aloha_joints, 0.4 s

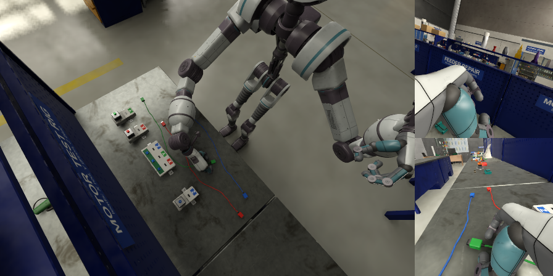R joints 61 11 -59 72 87 -69 -18, 617 191 863, -52 19 -84, 35 94 -1, 18, tips 24 31 133, 25 85 135, 8 55 92. L joints 18 53 64 132 71 -93 63, 421 563 1436, 70 -43 -58, -66 -70 -28, 17, tips 24 -32 133, 26 -85 135, 9 -55 93. Torso joints 537. Base. Camera 887 359 1969, -30 -25 -92, -77 64 8
[0.322, 0.926, 1.123, 2.305, 1.231, -1.631, 1.091, 0.15, 0.024, -0.032, 0.133, 0.026, -0.085, 0.135, 0.009, -0.055, 0.093, 1.069, 0.196, -1.027, 1.259, 1.514, -1.207, -0.307, 0.15, 0.024, 0.031, 0.133, 0.025, 0.085, 0.135, 0.008, 0.055, 0.092, 0.537, 0.000, 0.000, 0.000]

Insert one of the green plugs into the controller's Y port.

[0.322, 0.926, 1.121, 2.304, 1.230, -1.629, 1.090, 0.15, 0.024, -0.031, 0.134, 0.025, -0.084, 0.135, 0.009, -0.054, 0.093, 1.064, 0.191, -1.027, 1.243, 1.513, -1.203, -0.322, 0.14, 0.024, 0.032, 0.134, 0.025, 0.085, 0.135, 0.008, 0.055, 0.093, 0.537, 0.000, 0.000, 0.000]
